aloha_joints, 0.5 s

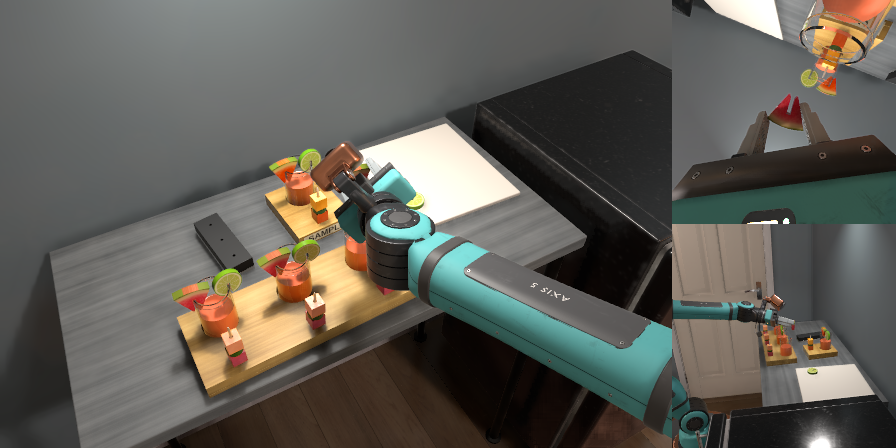R joints -27 -27 129 -80 31 51, 557 123 1067, 96 -8 -26, -8 81 -57, 44. Base. Camera -83 330 1625, 69 -18 -70, -29 -96 -5
[-0.467, -0.475, 2.247, -1.404, 0.540, 0.896, 0.40, 0.000, 0.000, 0.000]

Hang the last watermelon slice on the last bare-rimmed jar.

[-0.524, -0.547, 2.354, -1.528, 0.435, 1.156, 0.38, 0.000, 0.000, 0.000]
